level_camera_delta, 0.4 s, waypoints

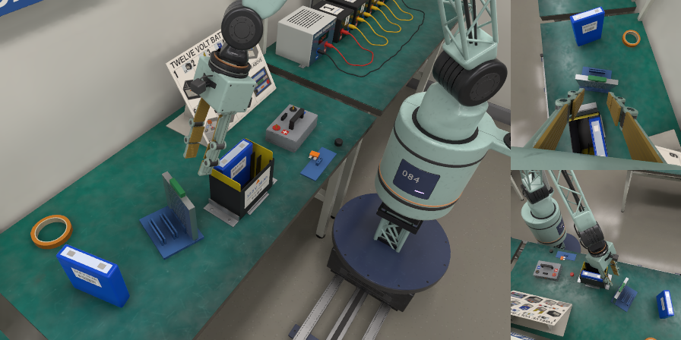R -114 710 721, -30 93 -21, -58 -1 81, 60. Base. Camera 932, 3 72 69, 100 -3 0

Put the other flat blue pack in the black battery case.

R406492393497550504500 B500500500
